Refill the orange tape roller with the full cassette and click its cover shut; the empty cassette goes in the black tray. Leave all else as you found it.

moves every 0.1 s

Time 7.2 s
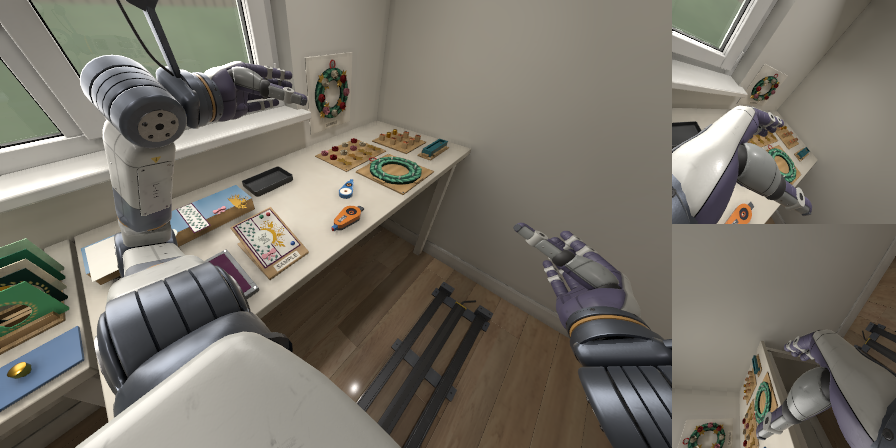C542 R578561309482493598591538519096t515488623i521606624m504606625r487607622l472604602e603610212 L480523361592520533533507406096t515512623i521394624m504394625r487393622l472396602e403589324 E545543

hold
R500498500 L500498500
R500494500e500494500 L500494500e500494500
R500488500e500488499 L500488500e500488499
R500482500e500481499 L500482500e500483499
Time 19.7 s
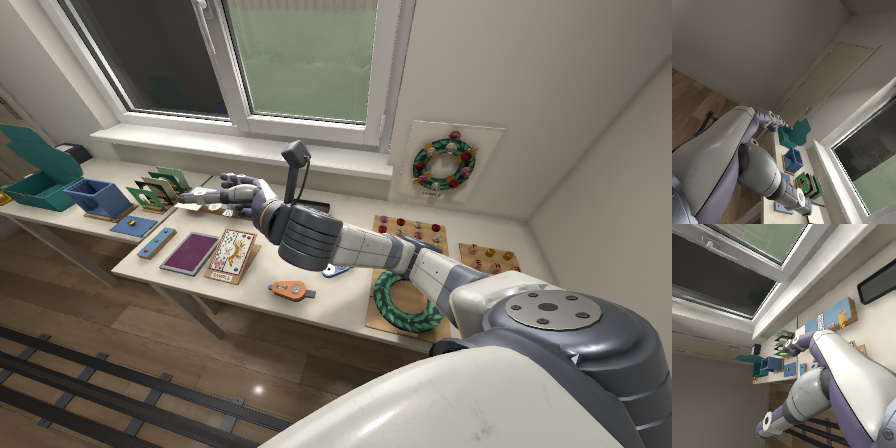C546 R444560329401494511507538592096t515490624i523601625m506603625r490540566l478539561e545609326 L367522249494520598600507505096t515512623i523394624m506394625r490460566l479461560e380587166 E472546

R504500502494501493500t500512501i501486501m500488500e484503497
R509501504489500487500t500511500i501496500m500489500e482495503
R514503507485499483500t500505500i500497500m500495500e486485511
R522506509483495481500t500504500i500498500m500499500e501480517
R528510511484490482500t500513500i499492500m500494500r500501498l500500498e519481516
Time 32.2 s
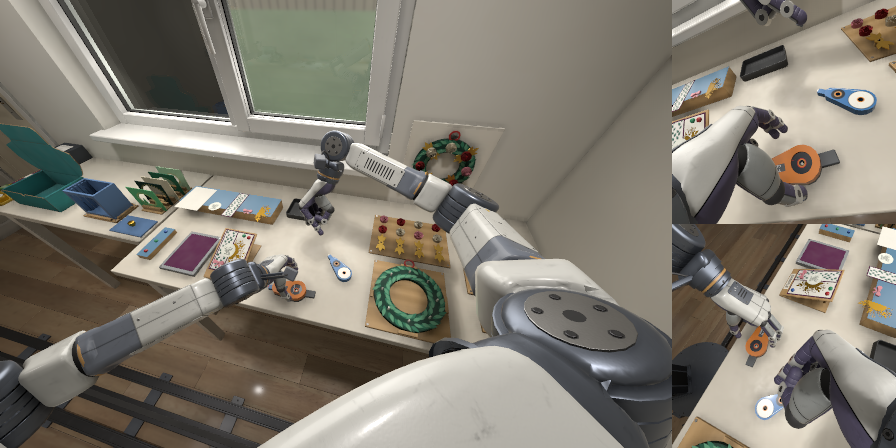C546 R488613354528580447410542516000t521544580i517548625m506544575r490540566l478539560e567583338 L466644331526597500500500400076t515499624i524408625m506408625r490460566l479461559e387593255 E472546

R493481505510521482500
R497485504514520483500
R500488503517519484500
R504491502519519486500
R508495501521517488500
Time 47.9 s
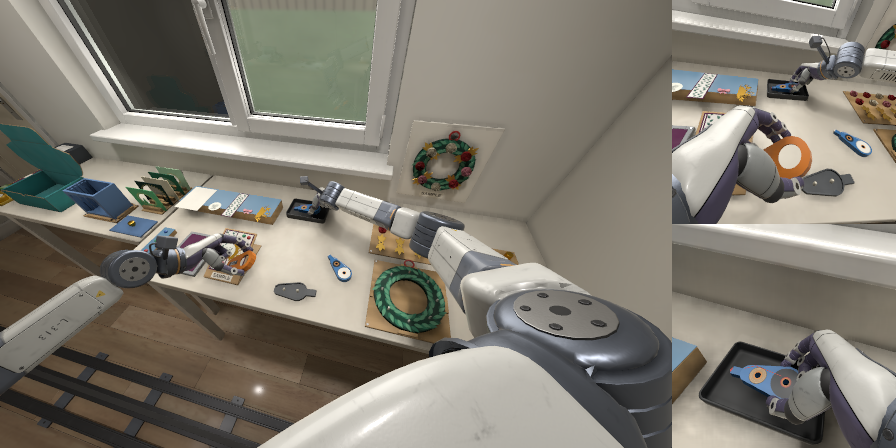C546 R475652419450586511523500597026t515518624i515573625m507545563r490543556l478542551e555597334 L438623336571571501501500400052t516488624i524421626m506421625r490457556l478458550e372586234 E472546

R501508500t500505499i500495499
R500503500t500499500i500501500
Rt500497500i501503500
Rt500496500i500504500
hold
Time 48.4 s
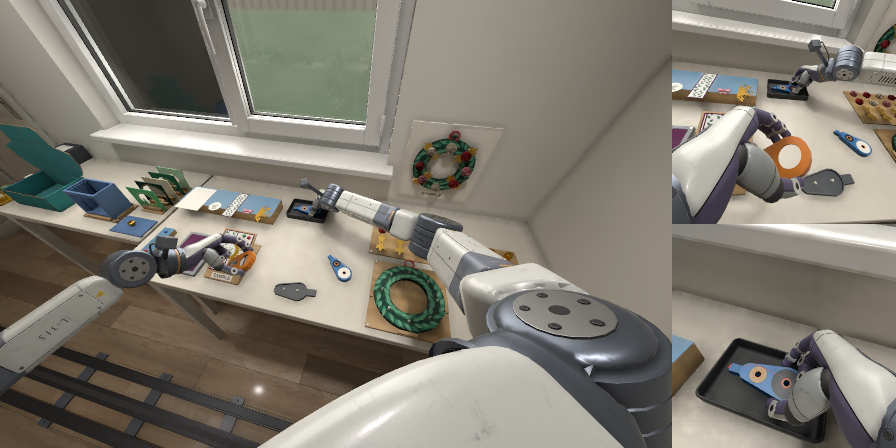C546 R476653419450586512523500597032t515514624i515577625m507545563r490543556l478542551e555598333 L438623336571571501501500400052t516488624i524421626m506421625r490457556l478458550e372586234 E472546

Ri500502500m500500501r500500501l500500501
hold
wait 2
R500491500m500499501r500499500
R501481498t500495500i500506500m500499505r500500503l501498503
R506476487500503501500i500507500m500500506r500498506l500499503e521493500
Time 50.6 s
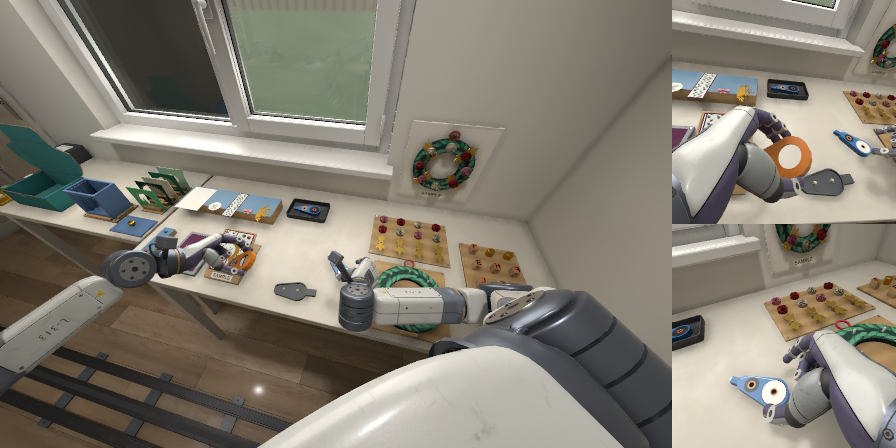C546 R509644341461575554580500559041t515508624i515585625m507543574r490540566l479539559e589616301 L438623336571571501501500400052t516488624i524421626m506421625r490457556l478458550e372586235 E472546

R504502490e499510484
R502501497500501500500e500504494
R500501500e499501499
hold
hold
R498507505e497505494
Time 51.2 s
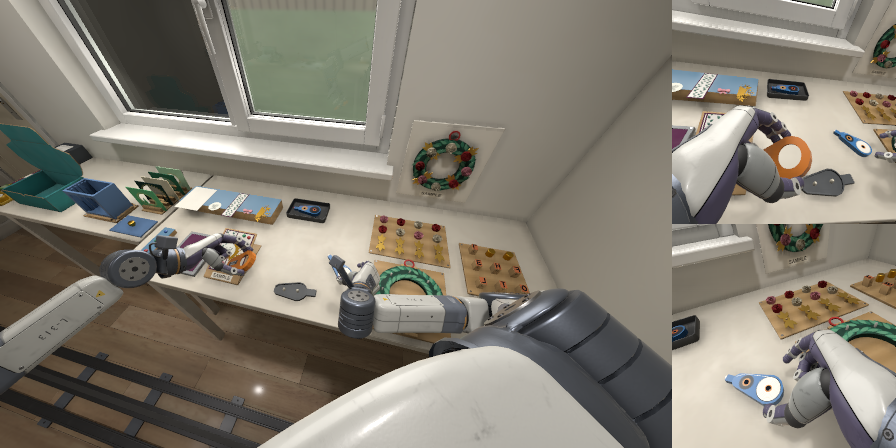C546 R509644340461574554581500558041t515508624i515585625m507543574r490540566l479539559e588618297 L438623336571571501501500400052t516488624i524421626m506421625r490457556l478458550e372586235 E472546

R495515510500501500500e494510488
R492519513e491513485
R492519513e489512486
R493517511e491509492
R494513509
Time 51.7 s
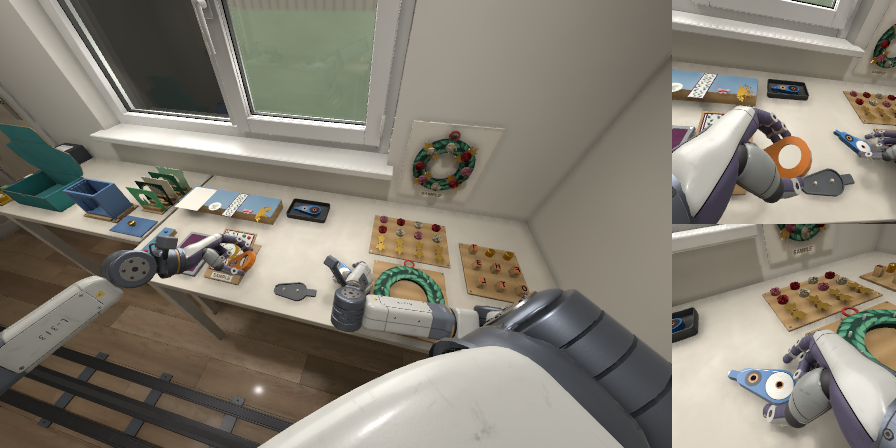C546 R506653345462574555582500557041t515508624i515585625m507543574r490540566l479539559e584624291 L438623336571571501501500400052t516488624i524421626m506421625r490457556l478458550e372586235 E472546

R496507505 Li498508499m501508498
hold
R500500500
Rt500505500i500494500
hold
Rt500505500i500495500
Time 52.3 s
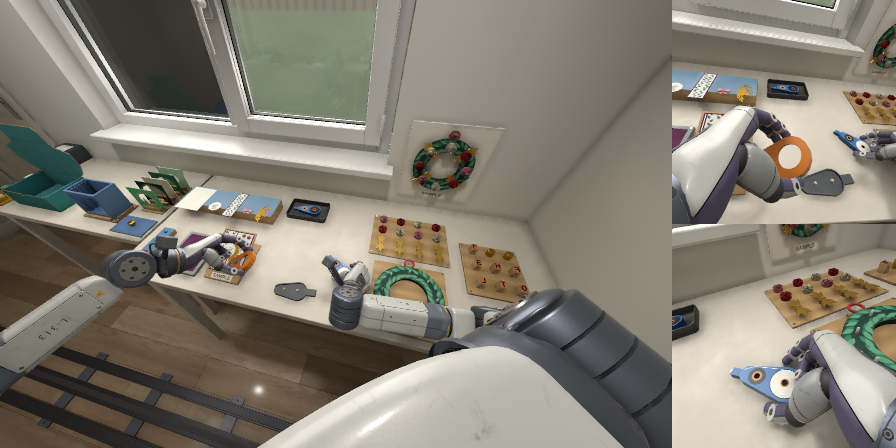C546 R505655347462574555582500557035t515512624i515581625m507543574r490540566l479539559e583624291 L438623336571571501501500400052t516488624i524421625m507421625r490457556l478458550e372586234 E472546

Rt500504500i500495500
Rt500503500i500495500
Rt500503500i499495500
Rt500504500i499496500
Rt500504500i500499500
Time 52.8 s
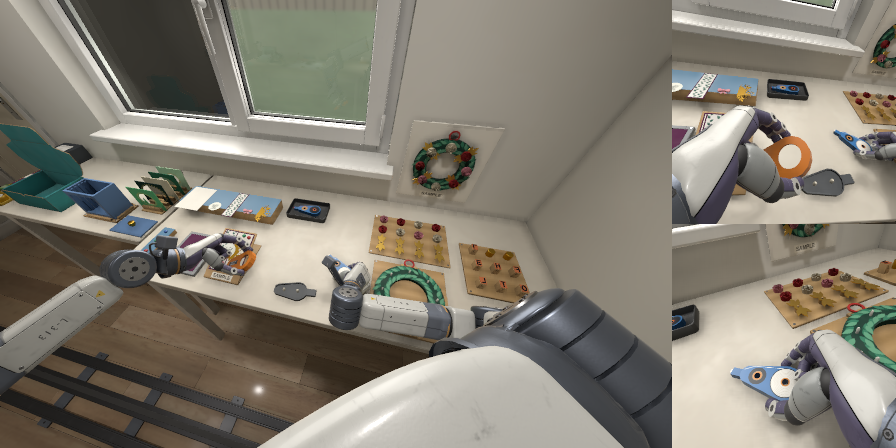C546 R505655347462574555582500557028t515516624i515575625m507543574r490540566l479539559e583624291 L438623336571571501501500400052t516488624i524421625m507421625r490457556l478458550e372586234 E472546

Rt501506499i501494499m500500499r500500499
Rt501513498i502486497m500500497r500500497l500500498
Rt501519496i502480495l501500497
Rm500500497r500500497
Rt501520496i502480495m500500497r500500497l501501497
Rm500500497r500500497
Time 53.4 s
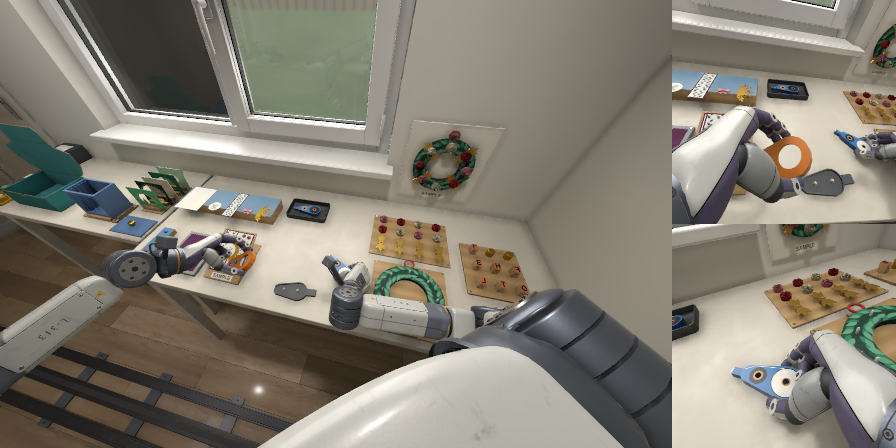C546 R505655347462574555582500557025t515518624i514573625m507544570r490540562l479539556e583624291 L438623336571571501501500400052t516488624i524421625m507421625r490457556l478458550e372586234 E472546

Rm500500497r500500497l500500498
Rm500500497r500501497l500500498
R499495500
R498487499500499500500m500500497r500501498l500501498
R492477498500494500500
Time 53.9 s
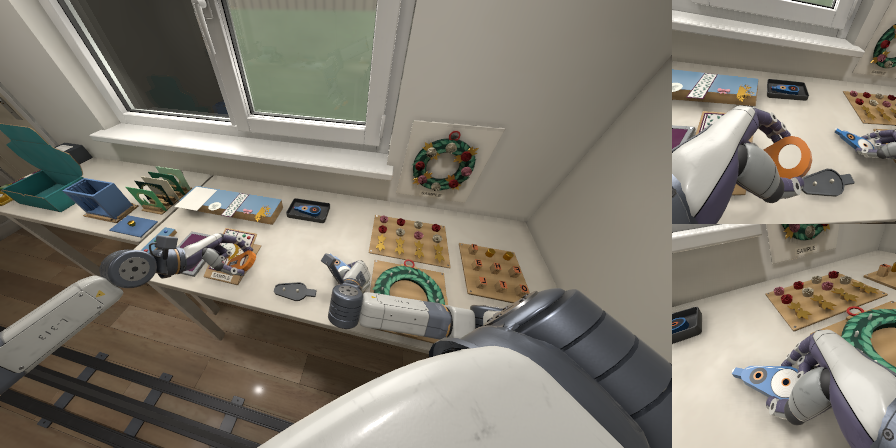C546 R504651346461574554581500558025t515518624i514573625m507544565r490541558l479540552e583624291 L438623336571571501501500400052t516488624i524421626m507421625r490457556l478458550e372586234 E472546

R483469495500488500500
R472471492500481500500m500501498r499501499l500501499e499493516
R462483489500475500500e499492517
R456493489500471500500e499492516
R455499488499469500500e499492515
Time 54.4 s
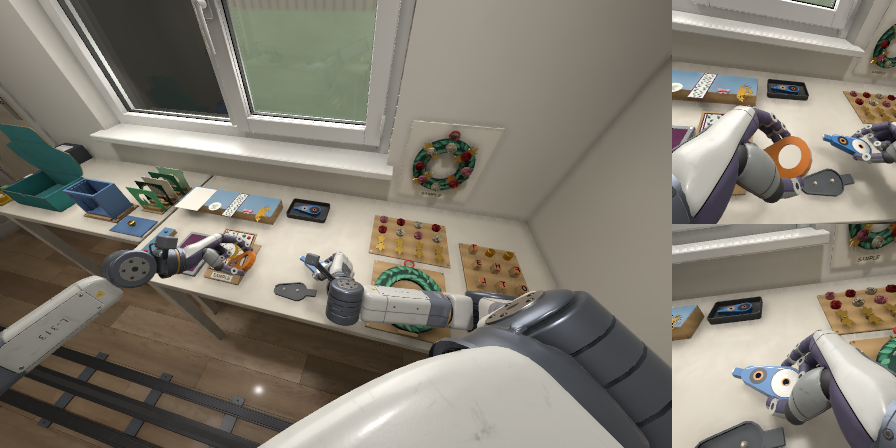C546 R486642341443575534551500586026t515518624i514573625m507545563r490542557l478542551e582621298 L438623336571571501501500400052t516488624i524421625m507421625r490457556l478458550e372586234 E472546

R457502488499470501500t501520496r500501499e498492516
R461505490500473501500e497492515
R468506492500478500500e496494513
R477505494500485500500e496496509
R487504497499491501500
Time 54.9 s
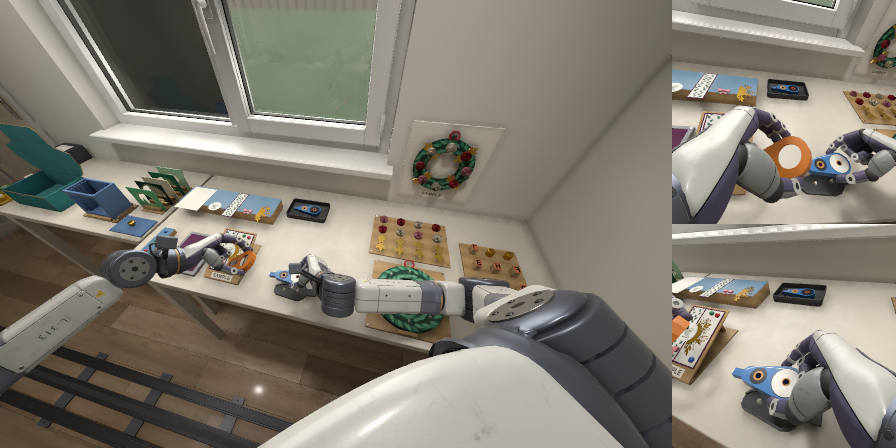C546 R469644336434575510515501599026t515518624i514573625m507545563r490543556l478542551e580618305 L438623336571571501501500400052t516488624i524421626m507421625r490457556l478458550e372586234 E472546

R495502498
R500501500500499500500
hold
R500500500
R500501499
R500506494500500501500
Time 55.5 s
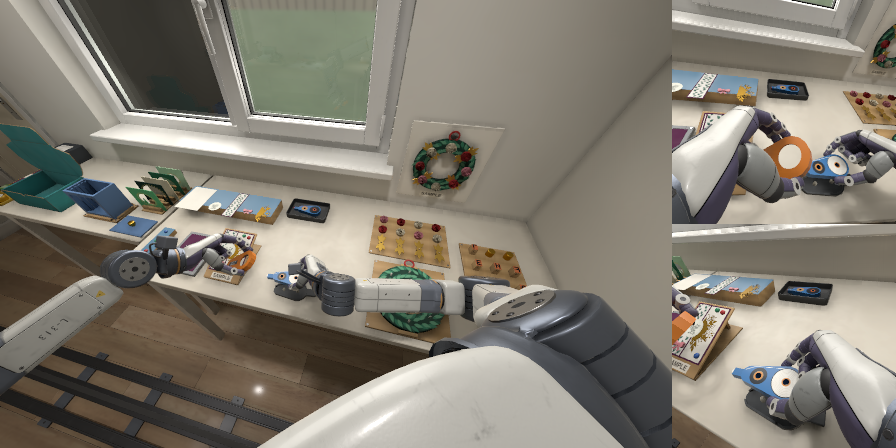C546 R468644335434575508513501599026t515518624i514573625m507545563r490543556l478542551e580618306 L438623336571571501501500400052t516488624i524421626m507421625r490457556l478458550e372586234 E472546

R501511490500500502500
R501514490
R500514493500500501500
R499512497
R500510499
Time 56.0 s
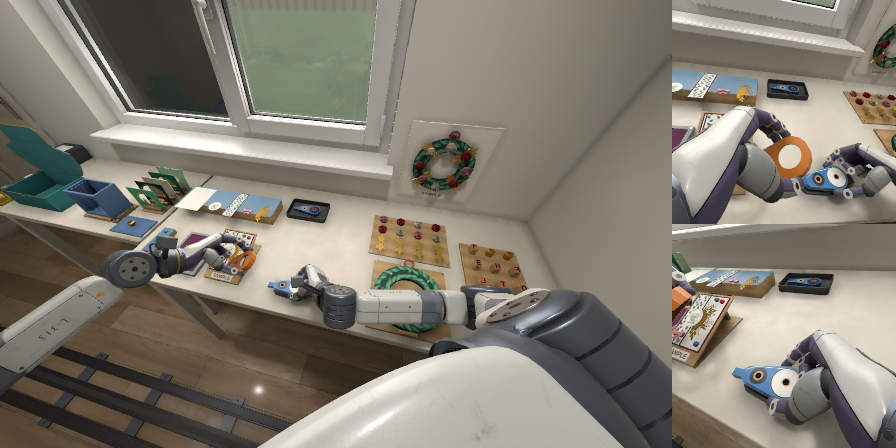C546 R468651332432573508513501599026t515518624i514573625m507545563r490543556l478542551e581620301 L438623336571571501501500400052t516488624i524421625m507421625r490457556l478458550e372586234 E472546

R501509500
R501508500t500515497i503485497
Rt500505499i501495499
Rt500499500i499501500
Rt500497500i499503500
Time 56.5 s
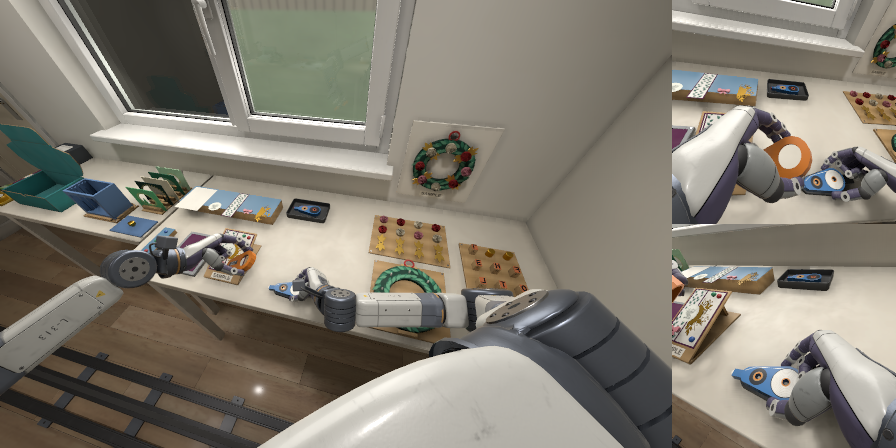C546 R468654332432573508513501599028t514516624i515574625m507545563r490543556l478542551e581621300 L437623336571571501501500400052t516488624i524421625m507421625r490457556l478458550e372586235 E472546

R500501500500500500500t500496500i499505500
Rt501493500i500510500m500499505r500500503l500499501
R500501500t501495500i501510500m500498507r500499504l501498505
Rt501498500m500499508r500498507l500499504
Ri500501500m499500506l500499503
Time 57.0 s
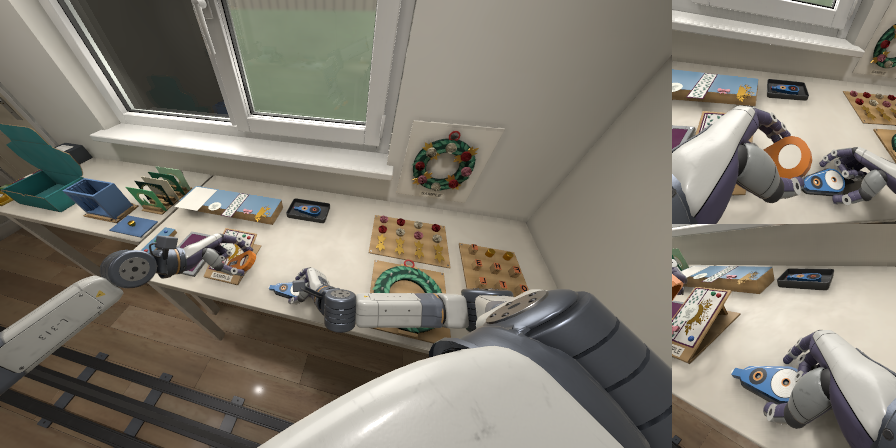C546 R468654332432573508513501599039t515510624i515585625m507543570r490542561l478540555e581621300 L438623336571571501501500400052t516488624i524421625m507421625r490457556l478458550e372586234 E472546

Rr500500503l500500502
Ri500498501m500501502r500500502
Rr500500502l501500502
Rm500500501
Rr500500501l500500502
Rr500499501
Rl500500501
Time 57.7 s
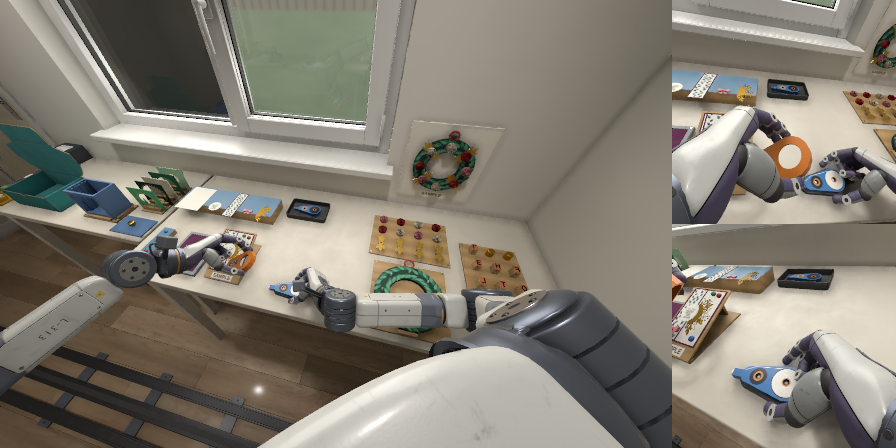C546 R468654332432573508513501599038t515510624i515583626m506543574r490540566l478540559e581621300 L438623336571571501501500400052t516488624i524421626m507421625r490457556l478458550e372586234 E472546

R502495500 L505502499500500503500
R507487500e507492506 L515504498499500507500i500508500m499508499
R516478505e516484510 L530508496499500512500
R525472512e525476513 L545512494499500517500
R531469519500499499500 L552517493499500521500
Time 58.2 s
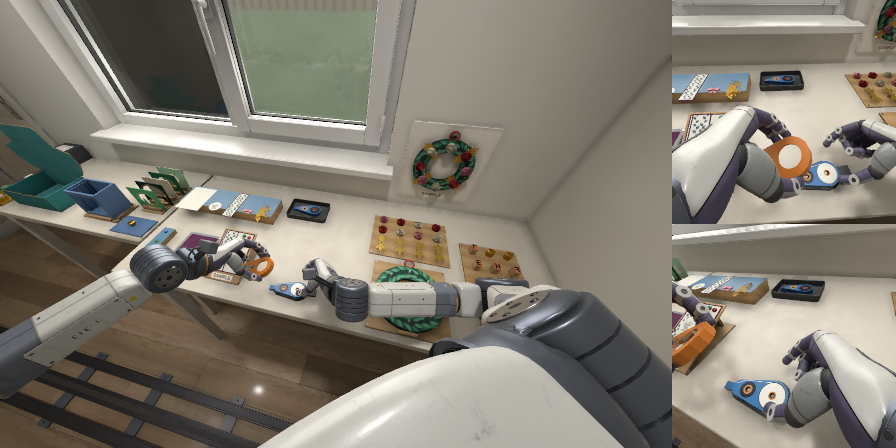C546 R476644335432573508513501599038t515510624i515583626m506543574r490540566l478539559e587615304 L451628333555583499501499400052t516488624i524421626m506421626r490457556l478458550e374583241 E472546

R534467522 L552521494499499522500
R530471519501499499500 L542528496499498518500
R522478514 L528536497500499511500
R512487508 L513537498500500506500
R505495504 L505530499500500503500
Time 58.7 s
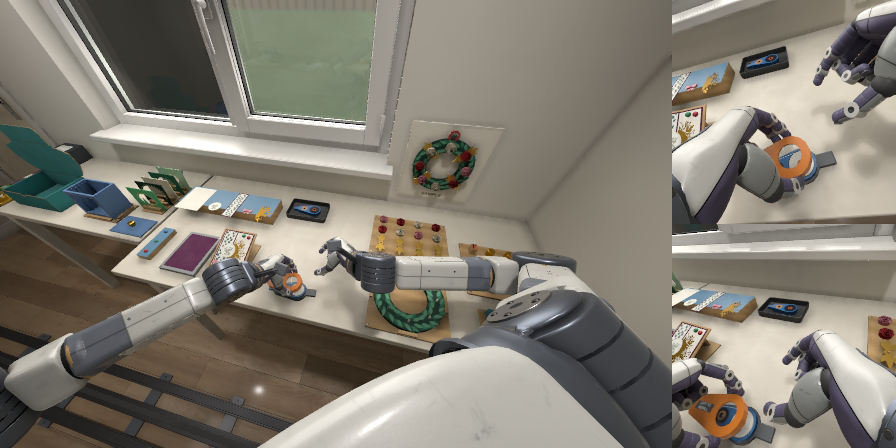C546 R488633342433574508512500599038t515510624i515583626m506543574r490540566l478539559e600599308 L466644332535594499502498400052t516488624i524421626m506421626r490457556l478458550e385592254 E472546

R501499501 L503518500
L502508500500500501500
hold
hold
hold
L499503500501500499500
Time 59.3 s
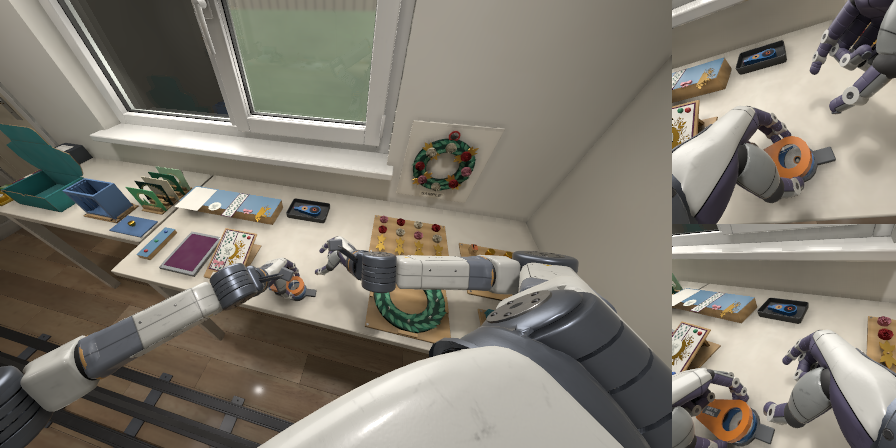C546 R488633342433574508512500599038t515510624i515583626m506543574r490540566l478539559e600599308 L467648332534594499502498400052t516488624i524421626m506421626r490457556l478458550e387594254 E472546

L498505500501500498500
L499507500
L501505500
L505504499
L506502499500500501500
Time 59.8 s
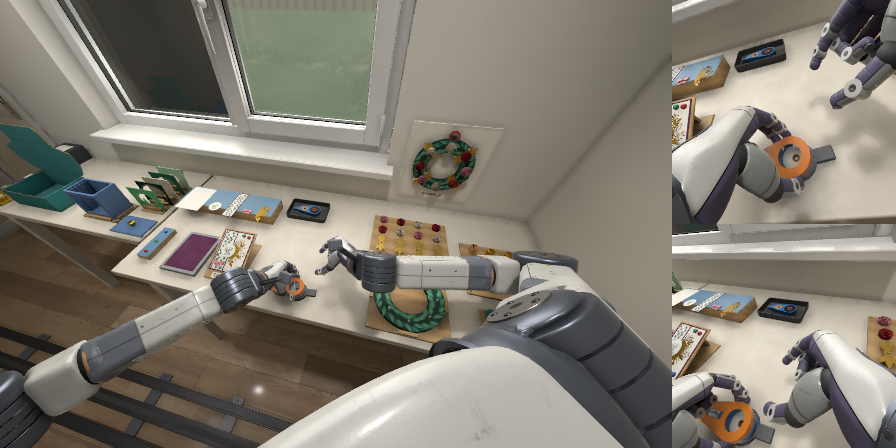C546 R488633342433574508512500599038t515510624i515583626m506543574r490540566l478539559e600599308 L467650331535594500502499400052t516488624i524421626m506421626r490457556l478458550e388596253 E472546

L505502499500500503500
L503502500501500505500
L501503500501500505500
L501503500500500505500
hold
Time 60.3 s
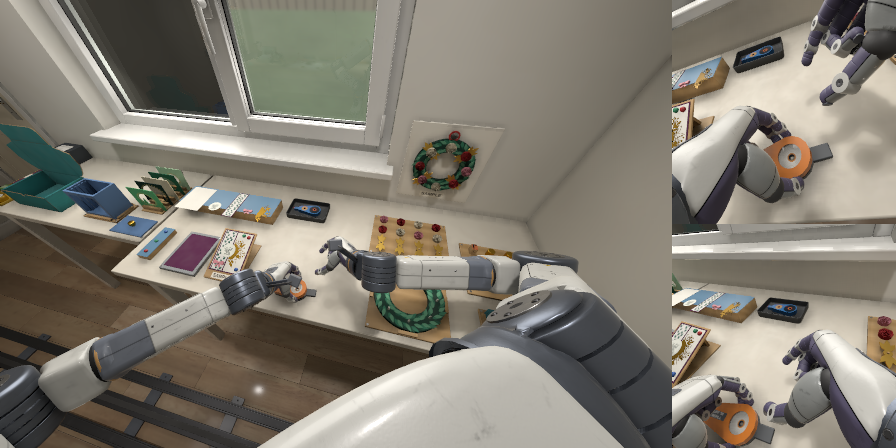C546 R488633342433574508512500599038t515510624i515583626m506543574r490540566l478539559e600599308 L468652331528596500502500400052t516488624i524421626m506421626r490457556l478458550e390596255 E472546

hold
hold
L500501500500500501500t501478496i498511498m500510497r500500501l501500501
Lt503463490i498518496m500518494
L500502500t505451483i497525494m500524492
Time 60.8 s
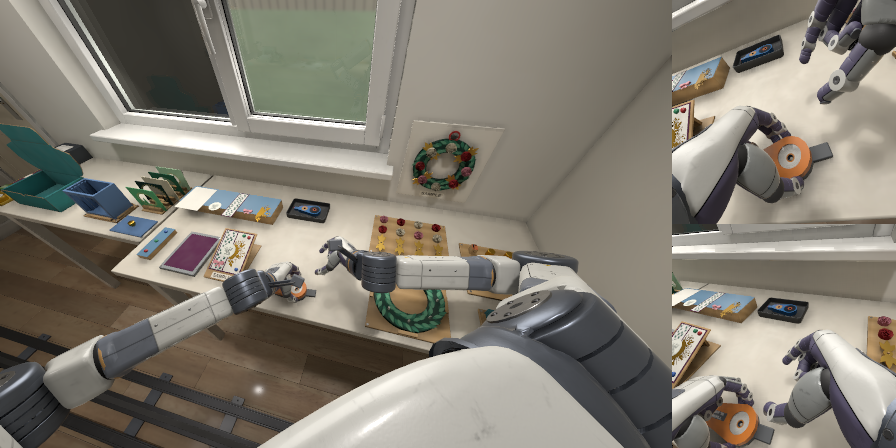C546 R488633342433574508512500599038t515510624i515583626m506543574r490540566l478539559e600599308 L468652331526596500502500400050t516487624i524421626m506422625r490457556l478458551e390596256 E472546

L500502500t504451482m500524492
L500507500499500498500t504451482i497526494
L499512500499500496500r500500499
L498516499499500494500
L498519499499500494500
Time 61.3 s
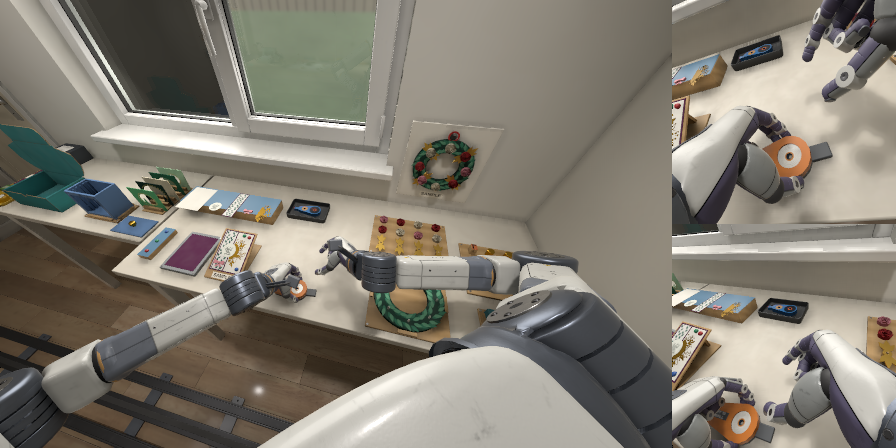C546 R488633343433574508512499599038t515510624i515583626m506543574r490540566l478539559e600599309 L468654333533594501502500400050t516487624i524422626m507423624r490457556l478458551e390598255 E472546

L499519499
hold
L500512499498499503500
L501505499498499506500
L501500499499500507500
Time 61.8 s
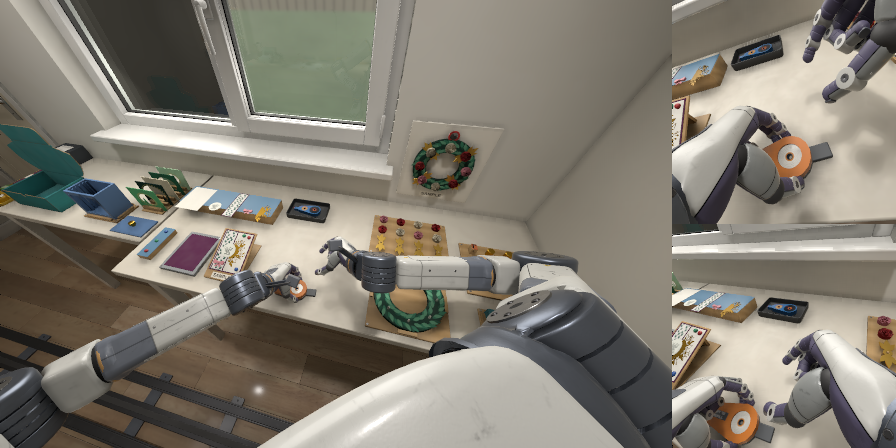C546 R488633342433574508512500599038t515510624i515583626m506543574r490540566l478539559e600599308 L468653332530595500502499400050t516487624i524422626m507423624r490457556l478458551e390597254 E472546

L501495499499500506500
L500493499
L501492499
L500495500
hold
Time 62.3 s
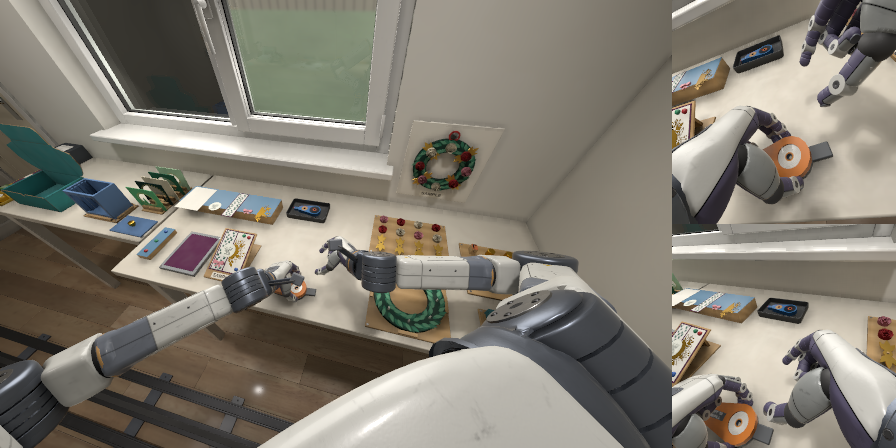C546 R488633342433574508512500599038t515510624i515583626m506543574r490540566l478539559e600599308 L469651331527596500502499400050t515487624i524422626m507422625r490457556l478458551e390596256 E472546

hold
hold
hold
L500503500
L500506500t504461490i498520496m499519495
L501506500t501486499i499507500m500507499
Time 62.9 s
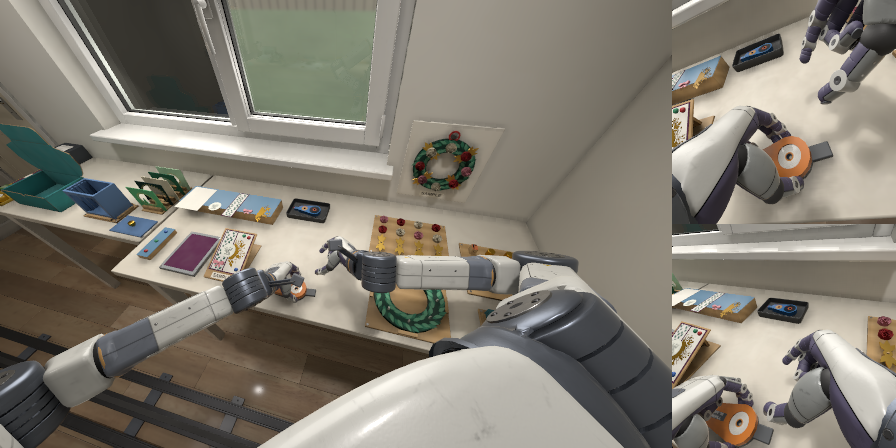C546 R488633342433574508512500599038t515510624i515583626m506543574r490540566l478539559e600599308 L468652331526596500502499400050t516487624i524422626m506422625r490457556l478458551e390596256 E472546

Lt500501500i500499500m500499500
L500500500t500503500i500497500m500497500
Lt500504500i500495500m500495500
Lt500514499i500484499m500483499r500500503l500501501
Lt499511500i500487500m500487500r500501504l501502505
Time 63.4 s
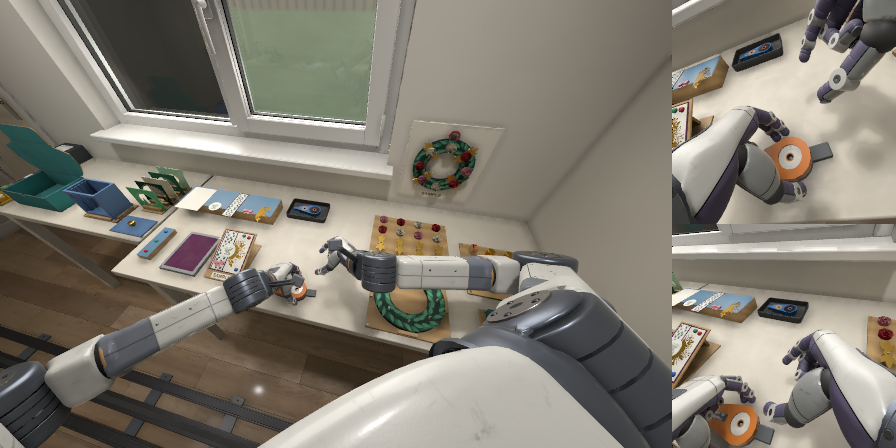C546 R488633342433574508512500599038t515510624i515583626m506543574r490540566l478539559e600599308 L468653331527596500502499400074t515498624i524410626m506410625r490458558l478459552e390596256 E472546

Lt500505500i500494499m500493500r500502507l500501504
L500499500t500499500r500501504l500501503
L499491500m500501500r500499503l500500502
L497481500500500499500t500499500r500500502
L491468501501500496500t500499500l500500502
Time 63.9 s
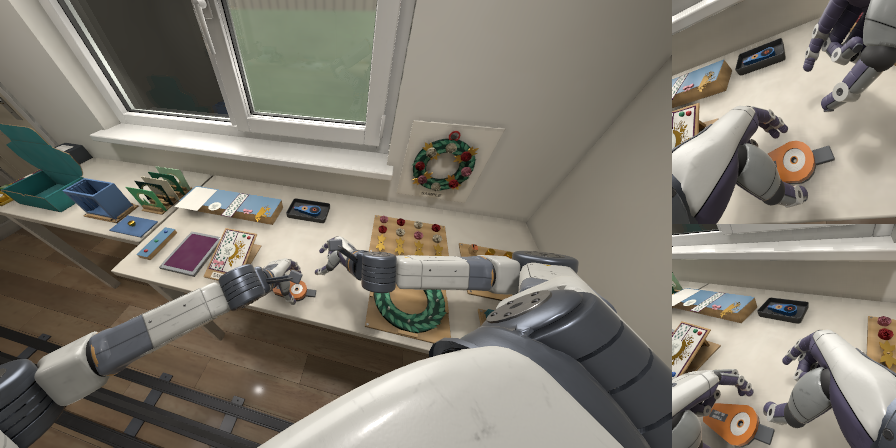C546 R488633342433574508512500599038t515510624i515583626m506543574r490540566l478539559e600599308 L468647331528596500502499400077t515499624i524408625m506407625r490459564l478460557e389595256 E472546

L484459501501500493500r500500502
L473455502500499488500r500500502l500500502
R500500500500500499500 L465458503500499483500r500501501
L458471504501500480500r500501501
L457484505501500480500l501501501
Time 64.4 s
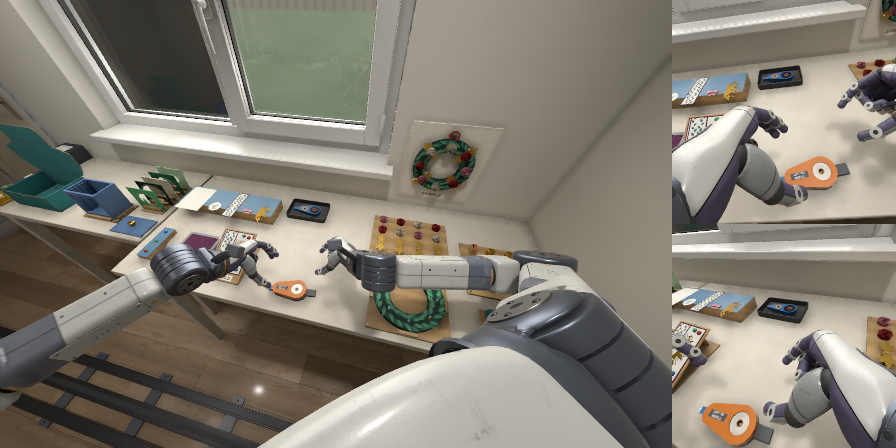C546 R488633342434574508512500599038t515510624i515583626m506543574r490540566l478539559e600599308 L452628333552586501503500400076t515499624i524408625m506407625r490460566l478460559e376584245 E472546

L465493504501499484500
L477497503501499489500
L490500501500500494500
L497500500
hold
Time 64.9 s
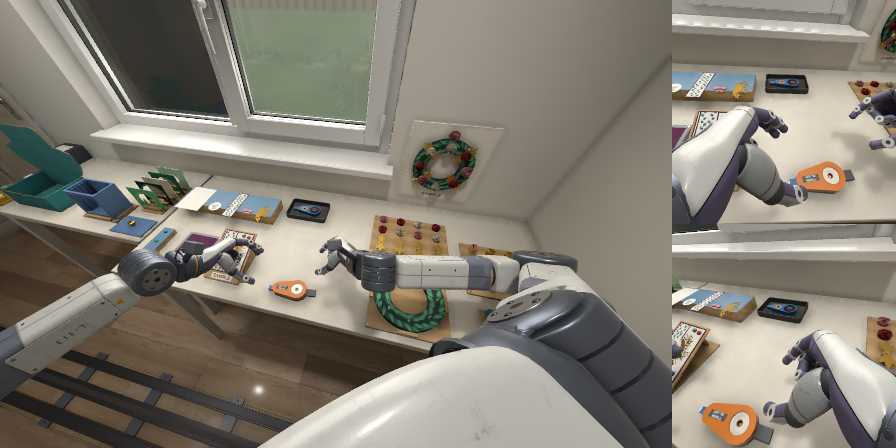C546 R488633342434574508512500599038t515510624i515583626m506543574r490540566l478539559e600599308 L444626334563577502503500400076t515499624i524408625m506407625r490460566l479461560e372582238 E472546

hold
hold
hold
hold
hold
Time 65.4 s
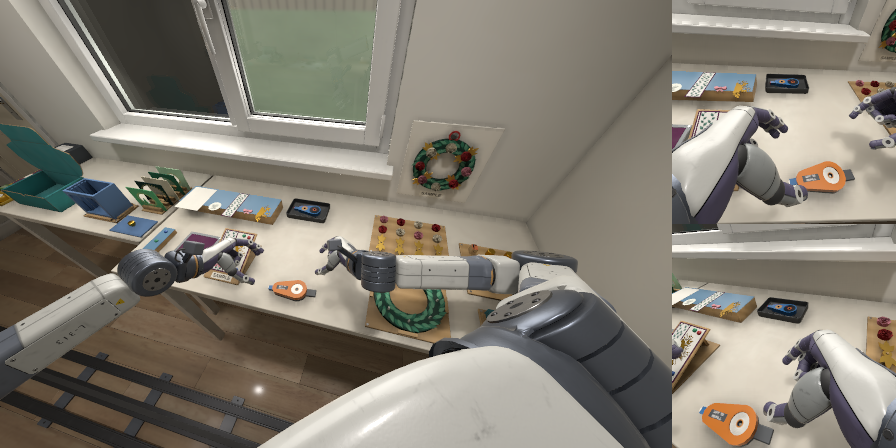C546 R488633342434574508512500599038t515510624i515583626m506543574r490540566l478539559e600599308 L444626334563578502504500400076t515499624i524408625m506407625r490460566l479461560e372582238 E472546

hold
hold
hold
hold
hold
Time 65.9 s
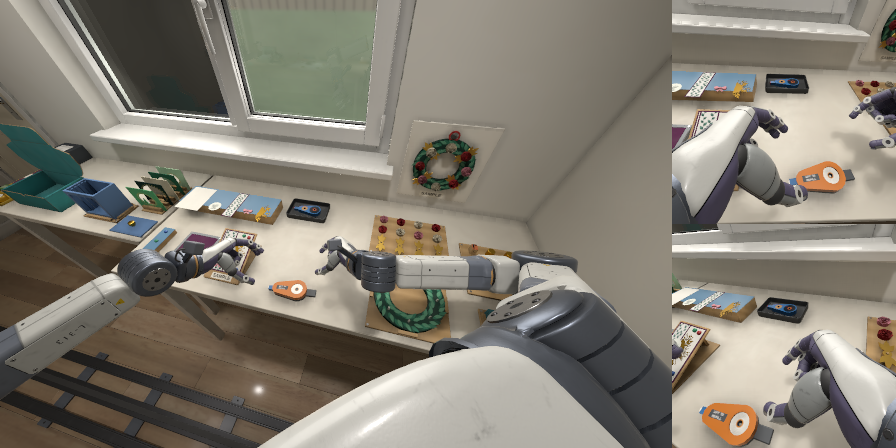C546 R488633342434574508512500599038t515510624i515583626m506543574r490540566l478539559e600599308 L444626334563578502504500400076t515499624i524408625m506407625r490460566l479461560e372582238 E472546

done
